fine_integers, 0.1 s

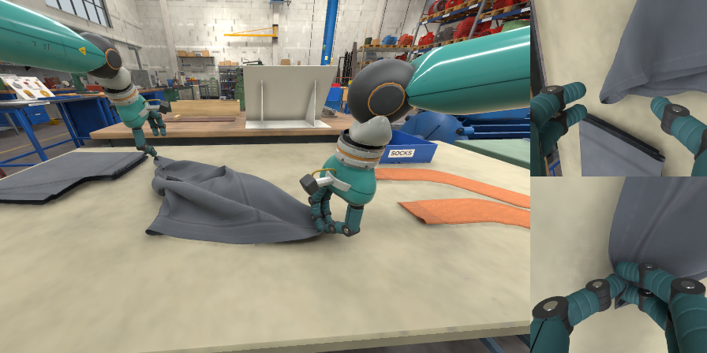R 466 -144 22, 14 6 -99, 92 37 16, 0, tips 0 -2 141, 12 6 144, -12 6 144. L 760 274 109, 53 0 -85, -85 0 -53, 59, tips 0 39 145, 12 -38 146, -12 -38 147. Base. Head -4 27. Camera 200 -6 269, 89 -6 -45, -7 -100 0
46600,-14363,2219,17063,25294,2048,0,0,-244,14092,1151,574,14375,-1151,590,14423,75983,27439,10891,-19005,19066,-5514,5923,0,3871,14540,1152,-3761,14649,-1152,-3763,14669,0,0,0,-699,4711

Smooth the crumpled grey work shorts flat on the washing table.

46562,-14410,2222,17065,25294,2046,0,0,1600,12945,1152,-1130,13467,-1151,-1205,13494,74814,27521,13750,-19454,19544,-4778,5986,0,3902,14542,1151,-3825,14652,-1152,-3806,14672,3,1,-1,-691,4712
